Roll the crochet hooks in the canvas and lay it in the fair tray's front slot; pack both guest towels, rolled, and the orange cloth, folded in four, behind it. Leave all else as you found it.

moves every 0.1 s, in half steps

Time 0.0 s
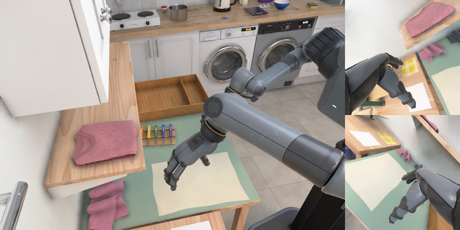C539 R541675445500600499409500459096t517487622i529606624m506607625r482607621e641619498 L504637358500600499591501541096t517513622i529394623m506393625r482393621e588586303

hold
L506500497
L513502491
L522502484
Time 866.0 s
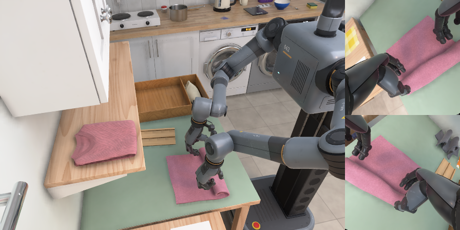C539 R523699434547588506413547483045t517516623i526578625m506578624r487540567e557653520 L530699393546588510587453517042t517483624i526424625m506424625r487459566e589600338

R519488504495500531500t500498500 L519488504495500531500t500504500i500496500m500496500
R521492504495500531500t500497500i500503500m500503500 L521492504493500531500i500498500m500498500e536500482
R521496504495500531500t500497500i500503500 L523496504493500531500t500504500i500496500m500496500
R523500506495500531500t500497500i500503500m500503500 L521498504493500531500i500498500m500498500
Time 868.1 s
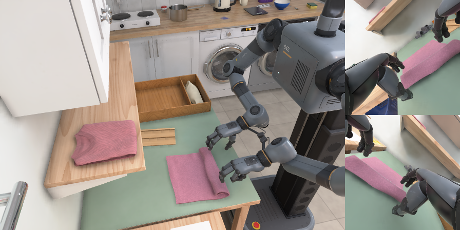C539 R542701438466594493408466482070t516503624i528590625m506590625r487540567e571660535 L548701396467594494592534518069t517496624i527410625m506410625r487459566e612617331

Lt523488501i501487497m500493500r500501503
Lt549463491i503470491m500479501r500498523
Lt554439474i504461482m500457492r498465550
Lt528426457i504465478m500453482r493413538
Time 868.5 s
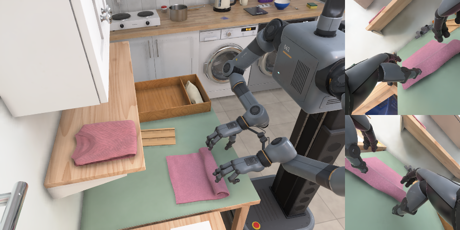C539 R542701438466594493408466482070t516503624i528590625m506590625r487540567e571660535 L548701396467594494592534518058t574450608i531375612m506376622r486443609e612617331

Lt493436459i503478483m500466481r492405507
Lt483462475i501489490
Lt487485491i501495494m500492493r498479486
Lt496496497m500494494r499491491
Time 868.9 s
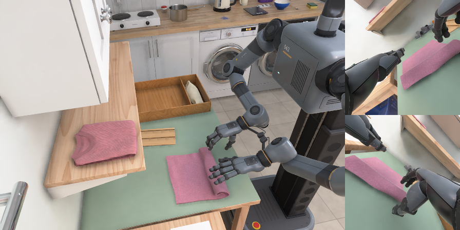C539 R542701438466594493408466482070t516503624i528590625m506590625r487540567e571660535 L548701396467594494592534518029t563400575i533358597m506350605r479362603e612617331

Rt502501500i500501500 Lt495497499r499494494
Rt521509501i501511498m500506501r500500503 Lt495497499
Rt547536493i503527492m500521501r500501520
Rt554561476i505542480m500541493r498532549
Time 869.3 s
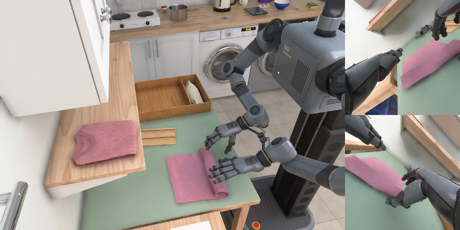C539 R542701438466594493408466482067t553524622i530610620m506605626r487539581e571660535 L548701396467594494592534518028t558397574i533357596m506347601r478356597e612617331

Rt531575459i504535480m500552477r493584540
Rt493568457i503523482m500533482r491598506
Rt480542472i501511489m500515489r493569480
Rt487516490i501505495m500506494
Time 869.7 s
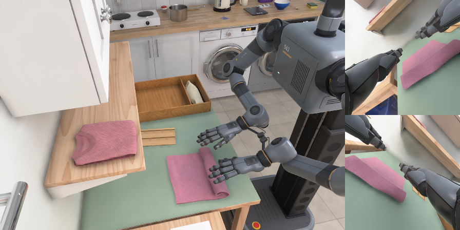C539 R542701438466594493408466482027t563601575i533641598m506648607r479640602e571660535 L548701396467594494592534518028t558397574i533357596m506347601r478356597e612617331

Rt492505498i500502497m500505495r499508492
R500502500m500504496 L500502500
R502508500500500502500t499501499 L502508500500500502500
R502514500498498504500t500500499i500499500m500501499 L502514502498502504500
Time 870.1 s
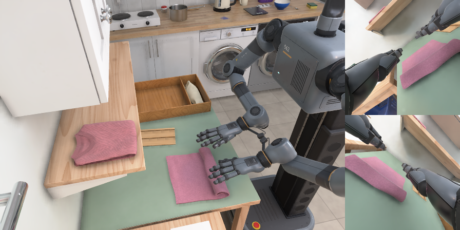C539 R542702438466594494408465482027t559603574i533640600m506652602r478644597e571660535 L548702396466594494592534518028t558397574i533357596m506347601r478356597e612618331

R504522500499498506500t499500500i500499500e498498502 L504522504499502506500
R506530501499498508500i500503496 L504528504499502508500
R506534501497496510500i501505494 L504536504499504510500
R508540501497494510500 L507540505499504512500
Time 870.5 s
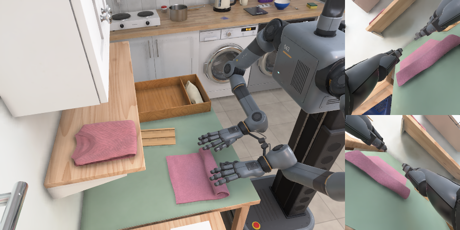C539 R543709438459591491411458481027t558603574i533640601m506653602r478644597e572660535 L549709397459591494590541515028t558397574i533357596m506347601r478356597e611623333

R506542501497494512500 L507544505497504514500
R506544501495494515500 L507544505498506516500e490538517
R506542499495494515500i500499500 L507540505498506516500e490536517
R504538500497494514500 L502536504497506514500e494534517
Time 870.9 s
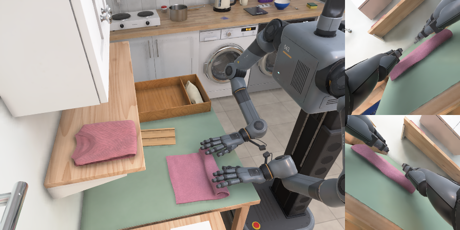C539 R544718437450586487417448478026t558603574i533639602m506653601r478644597e574662534 L550718398448585494585552510028t558397574i533357596m506347601r478356597e610632337

R502530502497496510500i500503496 L502534500497504510500e495528515
R502526502497498506500 L502528500499502508500
R500522500 L500520500
R500516500500500502500 L500516500
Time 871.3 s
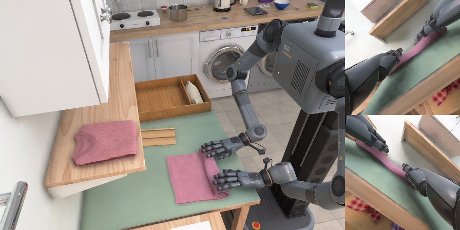C539 R544724438446583485420444478027t558603574i533640600m506653601r478644597e575663532 L550724398444582494582557508028t558397574i533357596m506347601r478356597e609637339

R498510500 L498512500
R498508500 L498510500
R498504500
R500502500i500499500 L500502500
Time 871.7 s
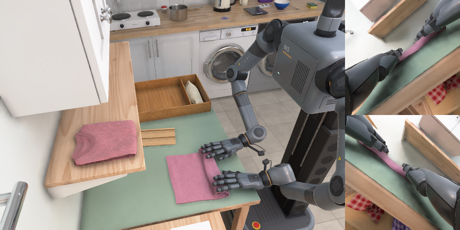C539 R543725438446583485420444478027t558603574i533640600m506653601r478644597e575664532 L550725398444583494582556509028t558397574i533357596m506347601r478356597e609638340

Ri500503496
hold
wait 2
L500500500
Ri500499500
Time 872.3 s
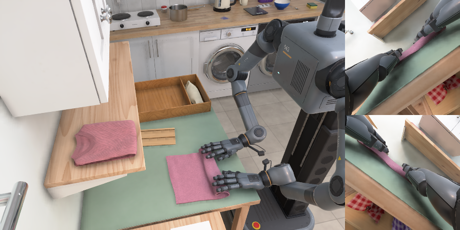C539 R543725438446583485420444478027t558603574i533640600m506653601r478644597e575664531 L550725398444583494582556509028t558397574i533357596m506347601r478356597e609638340

Ri500503496
hold
hold
hold
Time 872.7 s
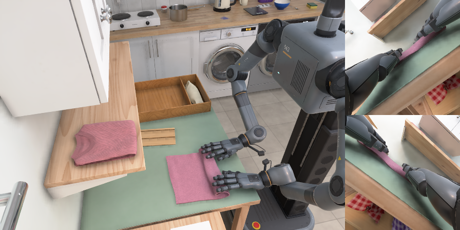C539 R543725438446583485420444478027t558603574i533640600m506653601r478644597e575664531 L550725398444583494582556509028t558397574i533357596m506347601r478356597e609638340

R504502502502500496500e494496501 L504500502500500496500
R506504501503500492500i500499500 L508502501501500492500
R506502501503500492500i500503496 L510502501501500490500
R506502501501500492500 L508502503501500490500
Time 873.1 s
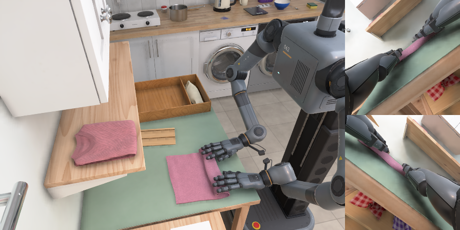C539 R545726438450585486418448477026t558603574i533638602m506653601r478644597e575663532 L551726398448585494585552509028t558397574i533357596m506347601r478356597e609637340

R504502502501500490500 L504500504501500490500
R502500500503500492500 L502500500501500492500
L500500500
R500500500500500498500i500499500 L498500500
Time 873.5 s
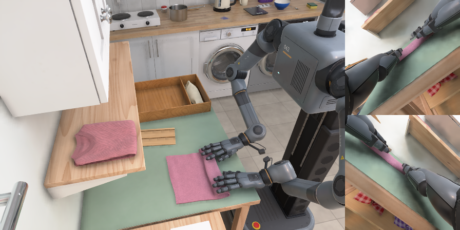C539 R545726438454588487415453476027t558603574i533640600m506653601r478644597e575663533 L552726398453588495588547509028t558397574i533357596m506347601r478356597e609636339

R498500500 L496500500
R496500500i500503496 L496500500
R492500499i501505494 L494498501
R490500499i501505493 L492498499
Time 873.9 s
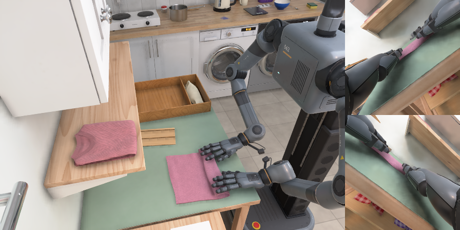C539 R544726438455588487415453476026t558603574i533639601m506653601r478644597e574663533 L551726398453588495588547509028t558397574i533357596m506347601r478356597e609636339

R490500497 L490500497
R488500497i500503496 L488500497
R488500497i500499500 L486500499
R486500497 L484500498
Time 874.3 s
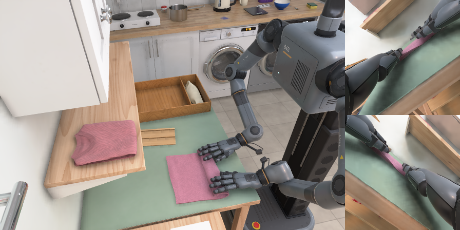C539 R542726437455588487415453476027t558603574i533639601m506653601r478644597e574663532 L549726398453588495588547509028t558397574i533357596m506347601r478356597e608636339

R482500498i500503496 L484500498e488496501
R480500498 L481500496
R480500498 L479500496
R477498496 L477498496
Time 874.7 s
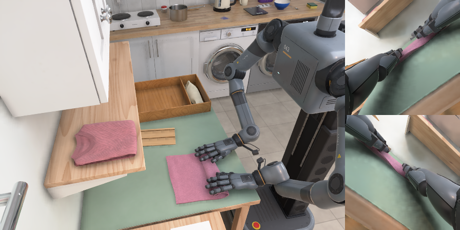C539 R538726437455588487415453476027t558603574i533639601m506653601r478644597e572662532 L544726397453588495588547509028t558397574i533357596m506347601r478356597e606635339

R475498495e485492493 L476498497
R473500495 L473500495
R471500495 L471502495
R469500495 L469500495
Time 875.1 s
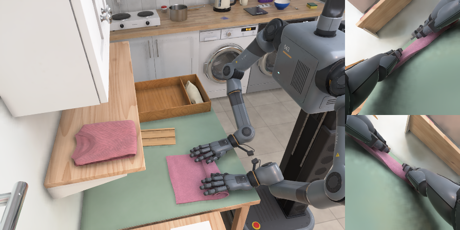C539 R532726436455588487415453476027t558603574i533640600m506653601r478644597e570661530 L538726396453588495588547509028t558397574i533357596m506347601r478356597e604635340

R467500495 L467498495
R469500495 L469500495e484496504
R482498498 L481500496
R494500501 L494500499
